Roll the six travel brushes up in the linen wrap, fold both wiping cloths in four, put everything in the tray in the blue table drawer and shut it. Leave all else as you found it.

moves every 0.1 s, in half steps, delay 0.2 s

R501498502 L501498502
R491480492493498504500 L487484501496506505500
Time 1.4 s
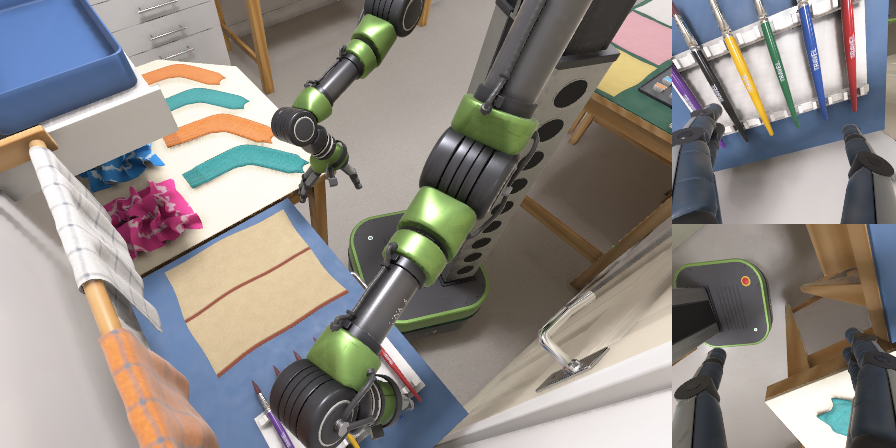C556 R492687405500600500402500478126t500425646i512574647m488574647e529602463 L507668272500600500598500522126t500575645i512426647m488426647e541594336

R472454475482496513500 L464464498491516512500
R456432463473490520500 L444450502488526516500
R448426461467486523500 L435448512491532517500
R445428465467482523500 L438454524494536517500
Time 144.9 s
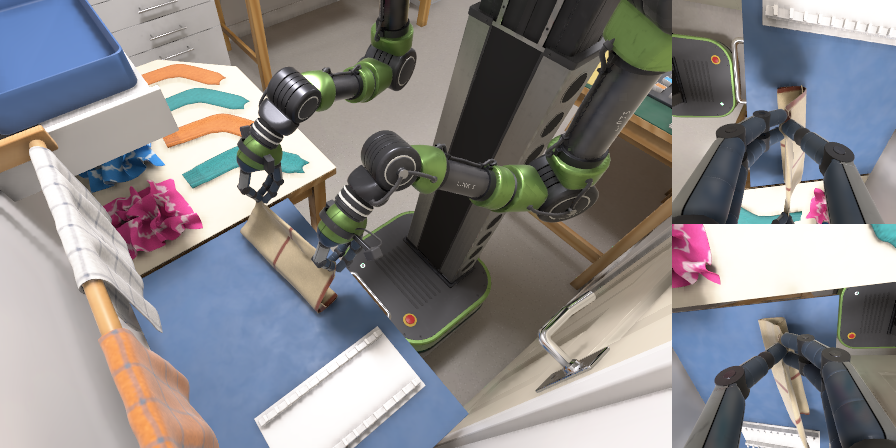C556 R456660380486598490581517555000t500494646i512505647m488505647e530633460 L496657337486598490420483443000t500506646i512494647m488495647e600633362

R520524514 L522526513
R518526513503500495500 L521530512503500495500
R518528513503500495500 L519532511503500495500
R516528512503498495500 L517532510503500495500
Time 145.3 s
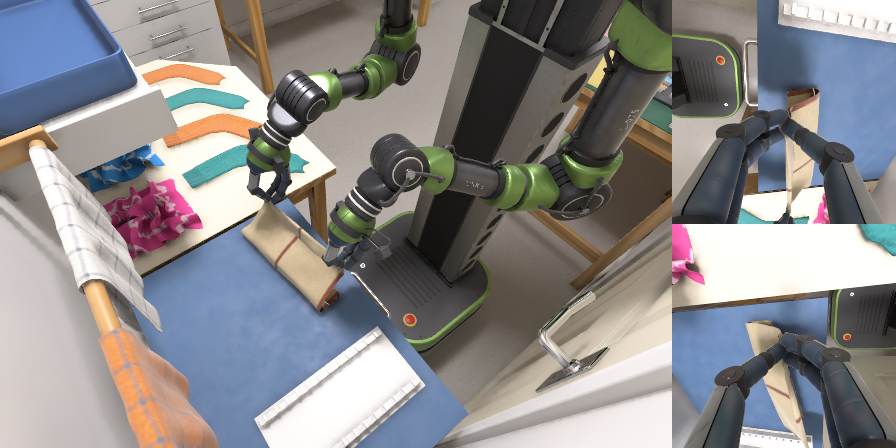C556 R460663382487599491581516556000t500494646i512505647m488505647e532633463 L499661339487599491420484443000t500506646i512494647m488495647e603633362

R516528512503498495500 L516532509503500495500
R515528510503498495500 L514534508503500495500
R515530510505500493500 L514534508505500493500
R513532509505500493500 L510536507505500493500
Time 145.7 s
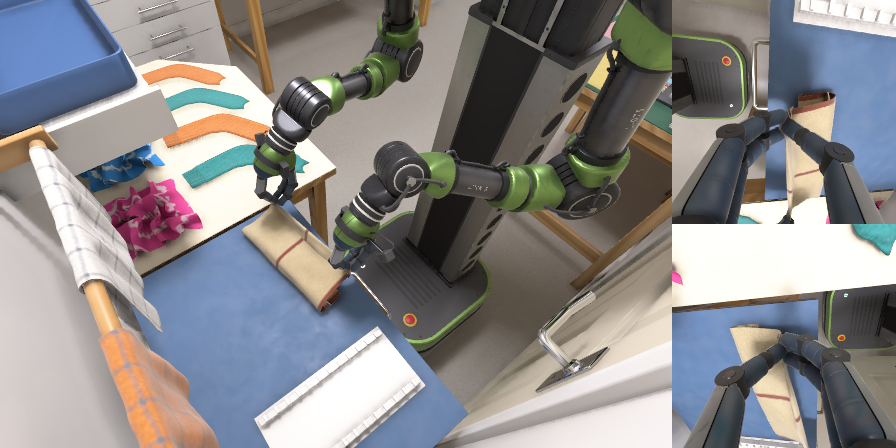C556 R463669384491599493581512557000t500494646i512505647m488505647e534632465 L503668341490599494419488442000t500506646i512494647m488495647e607632362

R510532507505500493500 L508536506505500493500
R508534506505500493500 L505536503506500492500
R507532505506500492500 L503536500506500492500
R505530503506500492500 L501532498505500493500
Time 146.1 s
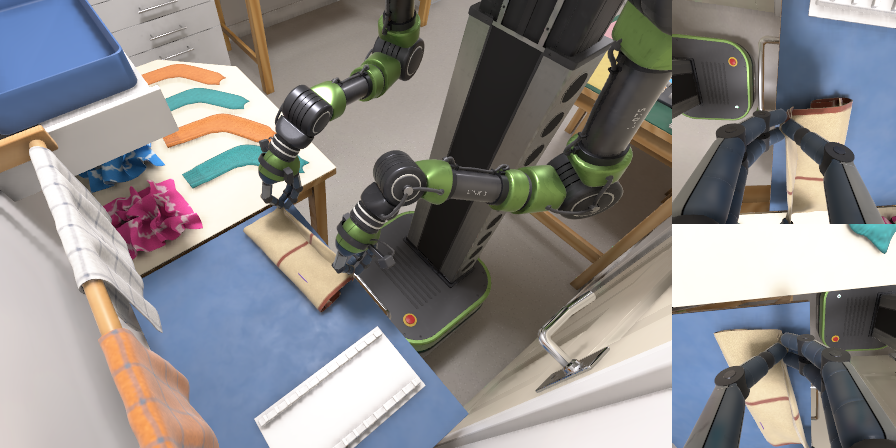C556 R465674385494600496581507558000t500494646i512505647m488505647e534632466 L504674342494600496419493442000t500506646i512494647m488495647e607632362

R503526502505500493500 L500528500503500495500
R503520502 L502520501503500495500
R503512502501500498500 L502514501
hold
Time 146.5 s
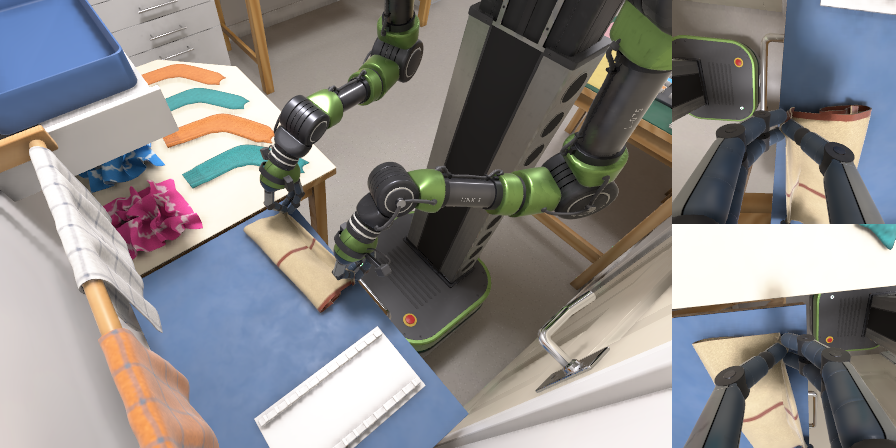C556 R466680386499600499582501558000t500494646i512505647m488505647e534632464 L504680342498600499419498442000t500506646i512494647m488495647e605632362

R502502501
hold
hold
hold
